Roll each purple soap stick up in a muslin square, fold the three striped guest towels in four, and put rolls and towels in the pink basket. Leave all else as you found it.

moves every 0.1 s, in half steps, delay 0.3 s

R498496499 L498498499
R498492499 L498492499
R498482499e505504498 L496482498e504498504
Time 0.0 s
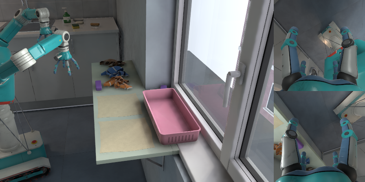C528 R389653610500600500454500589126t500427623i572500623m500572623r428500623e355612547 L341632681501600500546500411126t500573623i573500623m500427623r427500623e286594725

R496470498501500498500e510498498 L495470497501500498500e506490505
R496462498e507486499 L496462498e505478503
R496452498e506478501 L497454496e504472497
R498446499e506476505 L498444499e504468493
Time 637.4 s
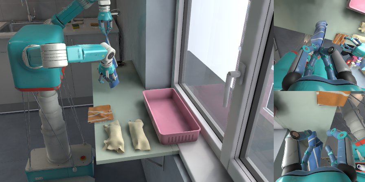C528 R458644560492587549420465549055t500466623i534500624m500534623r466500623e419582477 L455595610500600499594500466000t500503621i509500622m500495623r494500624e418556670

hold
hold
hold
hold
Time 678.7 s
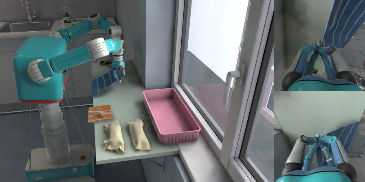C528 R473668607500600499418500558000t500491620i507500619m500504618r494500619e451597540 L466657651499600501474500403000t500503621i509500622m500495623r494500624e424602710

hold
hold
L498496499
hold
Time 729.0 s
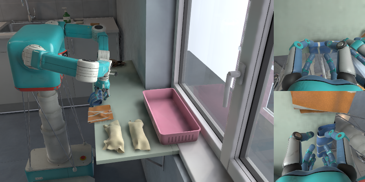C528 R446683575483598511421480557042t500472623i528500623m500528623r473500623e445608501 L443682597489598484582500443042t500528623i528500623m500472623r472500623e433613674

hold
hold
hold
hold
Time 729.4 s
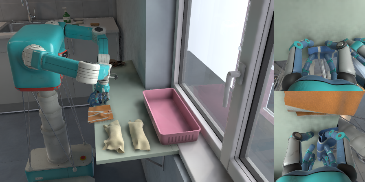C528 R445688575483598511421480557043t500472623i528500623m500528623r472500623e445611502 L443687597489598484582500443042t500528623i528500623m500472623r472500623e433616674

hold
hold
Lm500499501
hold
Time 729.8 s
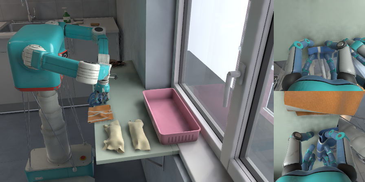C528 R445688575483598511421480557043t500472623i528500623m500528623r472500623e445611502 L443687597489598484582500443042t500528623i528500623m500472623r472500623e433616674

hold
hold
hold
hold
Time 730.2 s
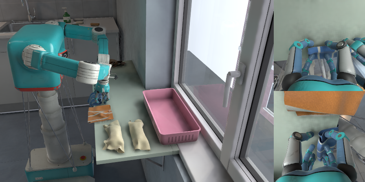C528 R445688575483598511421480557043t500472623i528500623m500528623r472500623e445611502 L443687597489598484582500443043t500528623i528500623m500472624r472500623e433616674

hold
Lm500499500
Rt500503500i497500500m500497500r503500500 Lt500496500i497500500m500504499r503500500
R500498500t500505500i496500500m500495500r504500500 Lt500495500i496500500m500506499r505500500
Lt500495500i496500500m500506500
Rt500505500i496500500m500495500r504500500 Lt500495500i496500500m500505500r505500500
R500498500501500498500t500505500i496500500m500495500r504500500 L500498500499500497500t500495500i496500500m500505500r505500500
Rt500505500i496500500m500495500r504500500 Lt500495500i496500500m500505500r505500500
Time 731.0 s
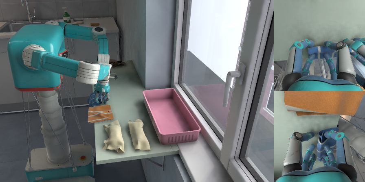C528 R445688575483598511421480557037t500475623i526500623m500526623r475500623e445611502 L443687597489598484582500443036t500524623i526500623m500475623r475500623e433616674

R498498499501500498500t500505500i496500500m500495500r504500500 L500498500501500498500t500495500i496500500m500505500r505500500
R500498500t500505500i496500500m500495500r504500500 Lt500495500i496500500m500505500r505500500
R500498500501500498500t500505500i495500500m500495500r504500500 L500498500501500498500t500495500i496500500m500505500r505500500
Rt500505500i495500500m500494500r504500500 Lt500495500i496500500m500505500r505500500
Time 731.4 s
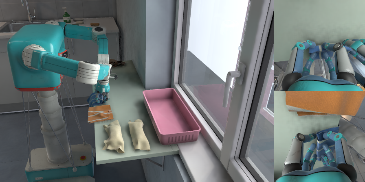C528 R446688575484598512420480557026t500481623i522500623m500521623r479500623e445611501 L443687597490598484582499443025t500519623i522500623m500480623r480500623e433616674

R498498499499500497500t500505500i495500500m500494500r505500500 Lt500495500i496500500m500505500r505500500
R500498500t500505500i495500500m500494499r505500500 L498498499501500498500t500495500i495500500m500506500r505500500
Rt500505500i494500500m500493499r505500500 L500498500t500495500i495500500m500506500r505500500
R500498500501500498500t500506499i493500499m500493499r505500500 L500498500499500497500t500494500i495500500m500506500r506500500
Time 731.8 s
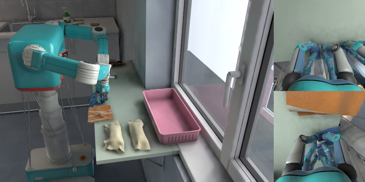C528 R446688575485598512420481557016t500487623i518500623m500516624r483500623e445611501 L444687597491598484582498443014t500513623i518500623m500486623r485500623e433615674

Rt500507499i492500499m500493499r506500500 Lt500494499i495500500m500506499r506500499
Rt500508498i495500498m500497498r507500499 Lt500493499i495500500m500507499r507500499
Rt500503498i496500498m500498498r508500499 Lt500497498i494500499m500509500r509500498
Rt500507496i490500495m500492496r508500496 Li493500499m500510501r506500499
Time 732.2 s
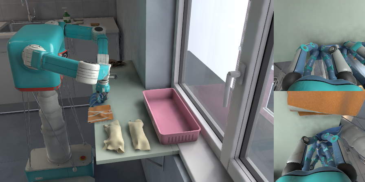C528 R446688575486598512420482557011t500489625i516500625m500513625r486500624e445610501 L444687597493598484582497443006t500509625i513500623m500490624r489500625e433615674

Rt500515491i478500488m500480489r520500488 Li492500498m500504497r504500497
Rt500523486i468500480m500470480r530500478 Li490500498
Rt500525483i465500475m500468476r533500474 Lt500493497i489500494m500513494r512500494
Lt500485491i477500485m500526486r524500486
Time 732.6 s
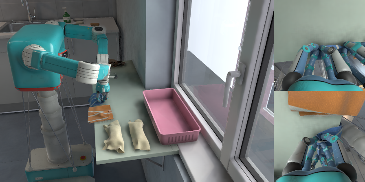C528 R446688575487598512420482557008t500491624i515500624m500512624r487500625e445610501 L444687597493598484582497443004t500509625i513500626m500492628r490500626e433615674

Lt500478485i468500475m500537476r534500476
Lt500476482i468500473m500539469r536500471
Li473500477
Lt500479485i475500479m500534472r531500474
